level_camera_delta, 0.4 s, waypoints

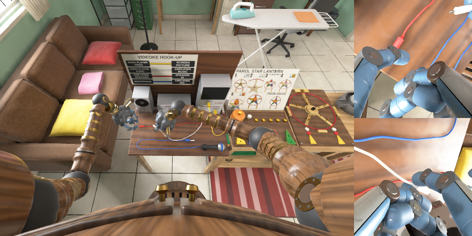R -125 921 445, -47 88 0, -67 -36 65, 0, tips 0 22 146, 11 0 179, 0 -24 103, -10 0 179. L -277 915 474, 45 89 -3, 89 -46 -5, 0, tips 0 -22 145, 20 0 179, 0 24 103, -20 0 179. Base. Head 0 60. Camera 1009, 0 87 49, 100 0 0

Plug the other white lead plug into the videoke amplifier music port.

R540484535512529487500t500506492i492500496m500499508r507500496 L484539524501490500500t500494494i500500500m500501508r500500499 B500500500 E501500
